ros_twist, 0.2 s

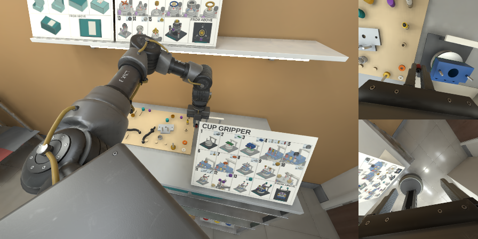R 529 -289 376, 0 0 -100, 0 -100 0, 110. L 545 336 104, 0 0 -100, 55 -84 0, 12. Base. Head 44 44. Camera 110 56 638, 52 49 -70, 69 -73 0

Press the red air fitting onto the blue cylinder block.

right_twist: {linear: {x: 0.000, y: 0.000, z: 0.000}, angular: {x: 0.00, y: 0.00, z: 0.00}}
right_gripper: {position: 0.110}
left_twist: {linear: {x: 0.014, y: -0.112, z: 0.085}, angular: {x: 0.00, y: -0.01, z: 0.03}}
left_gripper: {position: 0.000}
cmd_vel: {linear: {x: 0.000, y: 0.000}, angular: {z: 0.00}}
head: {pan: 0.00, tilt: 0.00}
